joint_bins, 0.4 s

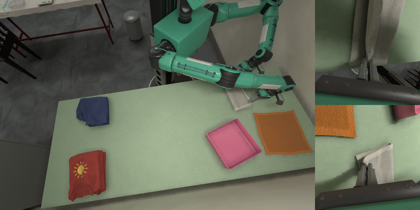R joints 96 -16 -123 39 -62 102 83, 646 56 41, -27 -40 -88, -49 -73 48, 4. L joints 97 52 -109 116 116 -65 20, 457 163 43, -27 -39 -88, -49 -73 48, 4. Torso joints 479. Base. Camera 526 -647 947, -33 25 -91, 71 70 -6

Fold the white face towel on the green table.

121 121 125 112 126 133 121 3 123 130 129 122 132 127 116 3 128 128 128 128
